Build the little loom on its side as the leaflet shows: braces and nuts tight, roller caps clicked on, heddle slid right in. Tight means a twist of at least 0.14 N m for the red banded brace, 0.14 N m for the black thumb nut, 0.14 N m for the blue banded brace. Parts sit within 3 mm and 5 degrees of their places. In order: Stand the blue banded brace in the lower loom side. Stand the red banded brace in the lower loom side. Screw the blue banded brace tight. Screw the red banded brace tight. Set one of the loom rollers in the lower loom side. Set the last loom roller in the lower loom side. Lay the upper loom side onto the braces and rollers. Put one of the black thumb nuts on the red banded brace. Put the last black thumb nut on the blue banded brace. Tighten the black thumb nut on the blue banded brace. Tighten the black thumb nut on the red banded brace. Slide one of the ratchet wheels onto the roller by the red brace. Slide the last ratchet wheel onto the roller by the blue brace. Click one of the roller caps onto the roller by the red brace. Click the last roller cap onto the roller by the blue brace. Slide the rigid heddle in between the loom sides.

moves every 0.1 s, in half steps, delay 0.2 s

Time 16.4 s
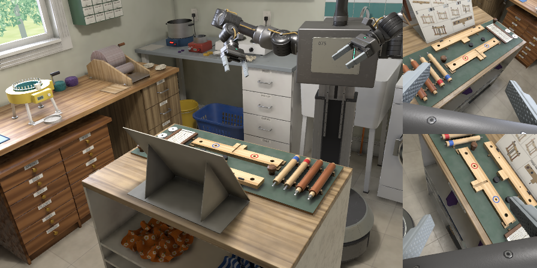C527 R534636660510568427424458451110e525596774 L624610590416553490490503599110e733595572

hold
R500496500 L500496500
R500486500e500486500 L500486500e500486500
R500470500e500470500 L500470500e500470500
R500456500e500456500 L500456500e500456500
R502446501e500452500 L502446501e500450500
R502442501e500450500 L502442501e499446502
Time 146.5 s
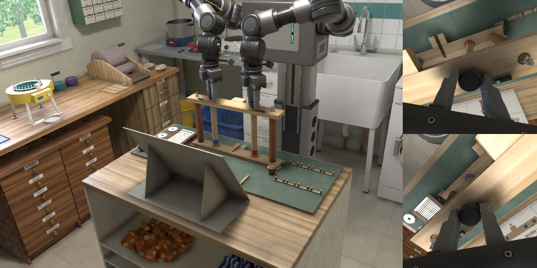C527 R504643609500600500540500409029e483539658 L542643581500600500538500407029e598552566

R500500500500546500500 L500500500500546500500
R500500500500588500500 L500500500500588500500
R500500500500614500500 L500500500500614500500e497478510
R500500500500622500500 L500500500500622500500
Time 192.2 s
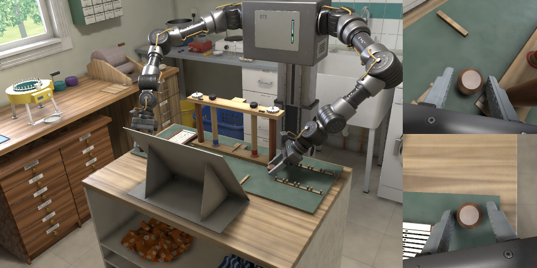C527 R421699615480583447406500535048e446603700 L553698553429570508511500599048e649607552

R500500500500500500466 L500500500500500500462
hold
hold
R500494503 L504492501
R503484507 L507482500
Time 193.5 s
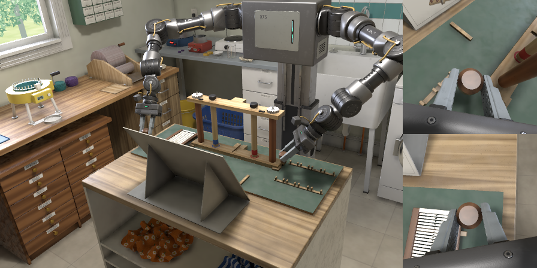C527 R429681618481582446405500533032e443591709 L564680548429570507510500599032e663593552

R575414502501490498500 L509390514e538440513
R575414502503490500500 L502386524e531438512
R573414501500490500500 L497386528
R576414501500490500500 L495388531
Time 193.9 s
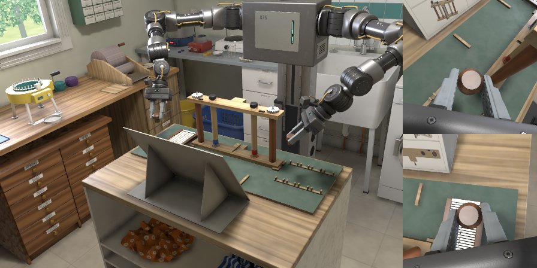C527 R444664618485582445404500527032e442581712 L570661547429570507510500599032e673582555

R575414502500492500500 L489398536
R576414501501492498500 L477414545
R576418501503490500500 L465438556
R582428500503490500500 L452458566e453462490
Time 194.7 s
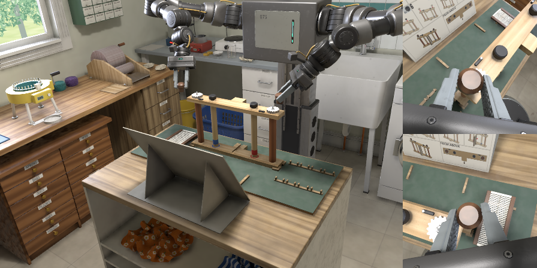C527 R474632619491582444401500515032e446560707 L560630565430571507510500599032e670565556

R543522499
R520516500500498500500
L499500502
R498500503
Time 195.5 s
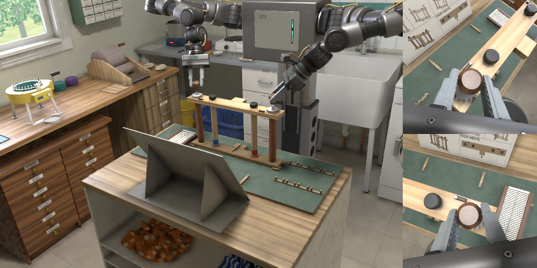C527 R488633620494582444401500510032e449556698 L557632570430571508510500599032e665566554

R496510499 L497512500
R496512499 L498512503498500499500
R499512502 L499512502
R502512501 L500510500
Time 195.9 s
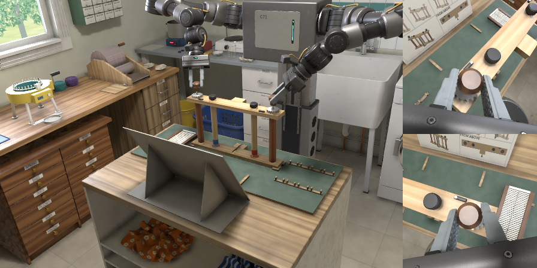C527 R488634619495583444401500510032e449557698 L557634569429570508510500599032e665567554

L500508500
L502504501
hold
hold
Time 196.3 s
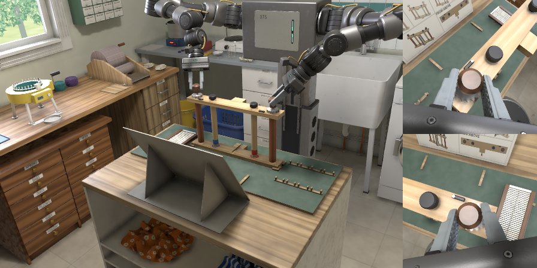C527 R488636619495583444401501510032e448559698 L557636569430571507510500599032e664568554

hold
R500504500 L500504500
R500510500 L500508500
R500512500 L500512500
R500512500 L500512500
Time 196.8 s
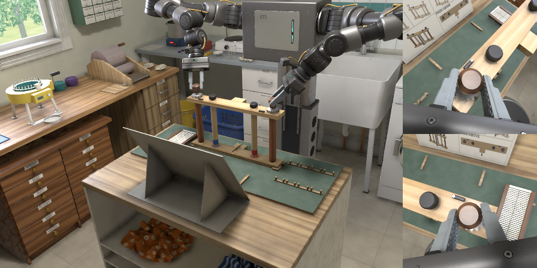C527 R488636619495583444401501510032e448559698 L557636570430571507510500599032e664568554

R500514500 L500514500
R500516503 L502518501
hold
hold
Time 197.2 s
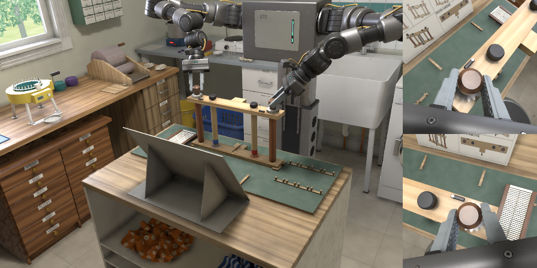C527 R488638619494582443401500510032e448561697 L557637570429570507510501599032e664569553

R498512499 L500510500
R498504499 L500506500
R499498502 L500500500
R499492502 L500494500
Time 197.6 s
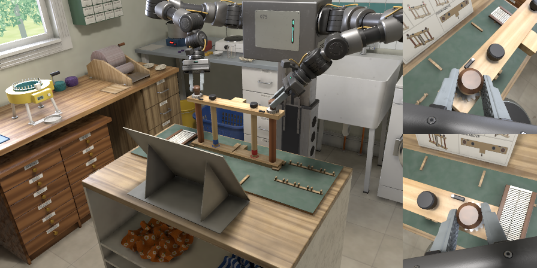C527 R488638619494582443401500511032e448561697 L557638570429570507510501599032e665570553

hold
hold
R502494501
hold
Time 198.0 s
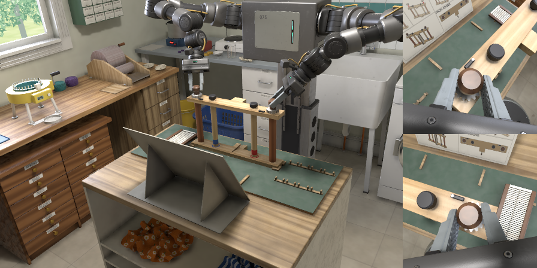C527 R487638619495583444401501510032e448561698 L557637569430571507510500599032e664569553

hold
L502496501
R502498501 L502498501
R502502501 L502500501
R503502502500500500516 L500502503500500500516
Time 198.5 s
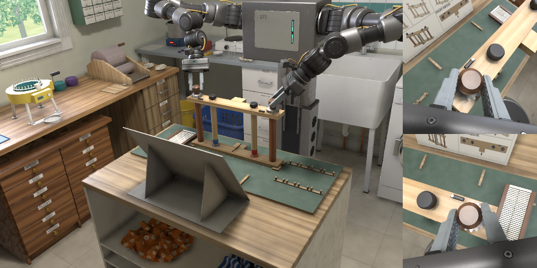C527 R487637619495583444401500510032e448560697 L557637569430571507510500599032e664569553

L502502501
R500500503 L502502501
R499502502
hold
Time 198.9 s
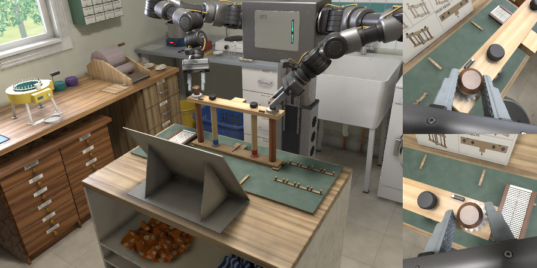C527 R488638619495583444401500510048e448560697 L557638569430571507510500599036e664569553

hold
R500496503 L502496501
R501486506 L507486500
R502468511 L513470499
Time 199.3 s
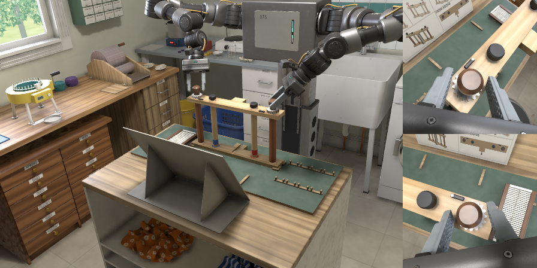C527 R488638619495583444401500510048e448561697 L557638569430571507510500599048e664569553

R501448516 L518452498e525468513
R490448517503502500484 L518448503498504499530
R475468514510506497500e504468525 L506454509498510496500
R451502506516512495500 L486474519497518490500
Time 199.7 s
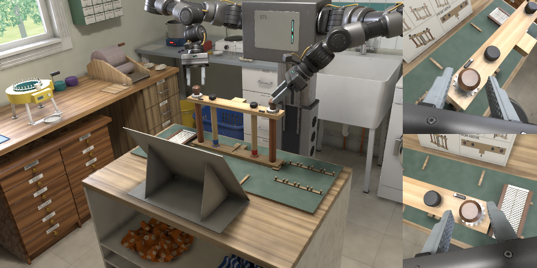C527 R488631621495583444401500510048e448557700 L559631569430571507510500599048e667567555

R431538497521516491500 L462500525495524486500
R413562491525518489500 L446518530495530484500
R408570490527518490500 L441528534495532484500
R410572492529518491500 L441526537495534484500
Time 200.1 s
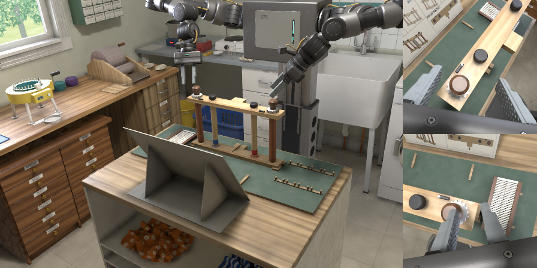C527 R478632623494589454402503519032e449555703 L556627573436575514523502597078e663560555

R417570492527518490500 L446526537493534485500
R426570493527520490500 L450524535493532485500e395482505
R442572495527520490500 L449522532495530486500e401482510
R464578496529520491500 L457518526495526489500
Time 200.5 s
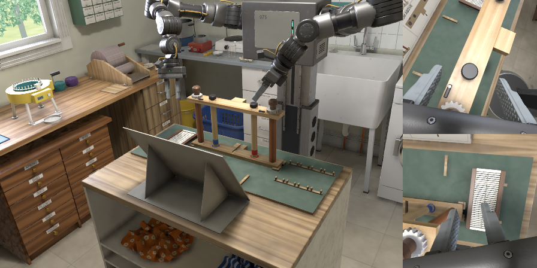C527 R461647621497596473405506531032e448562697 L545633580449582524545502589078e642557553

R488584499527518490500 L470514518496518492500
R516588502527518490500 L485508511498510496500
R539590504527518490500e529550425
R555590505527518493500
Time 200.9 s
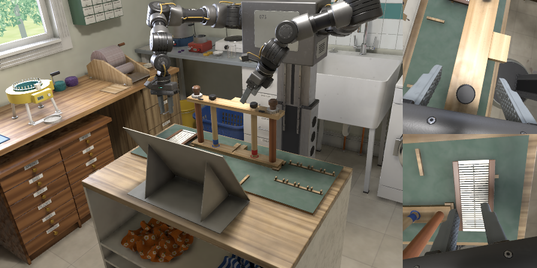C527 R454663620502600492410506544032e451569685 L537636585459586529558500581078e626555555

R557588507526518492500 L503500500500500500500
R547574507522514494500
R531552505515510493500
R518528503508506496500
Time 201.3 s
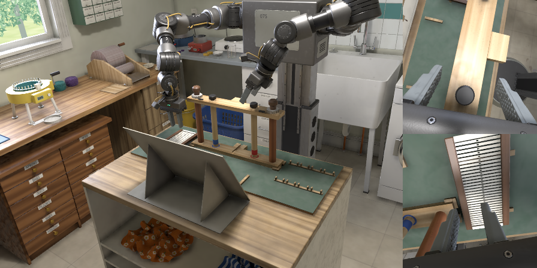C527 R464680621508599509417502556032e457580670 L537636585459586530559500581078e624554556

hold
R504502501 L502498501
hold
hold
